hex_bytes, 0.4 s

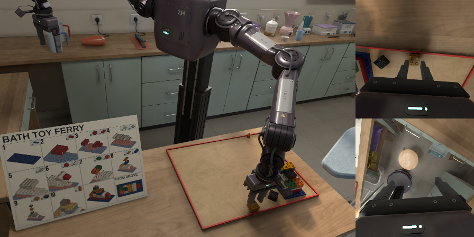R -510 417 1069, 0 100 0, -80 0 61, 110. L 332 724 567, 0 100 0, -94 0 -35, 31. Base. Camera 779, 5 57 82, 100 -8 0

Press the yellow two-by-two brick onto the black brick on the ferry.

8008008008008008000008047F08697FE7F97ABB87800800800
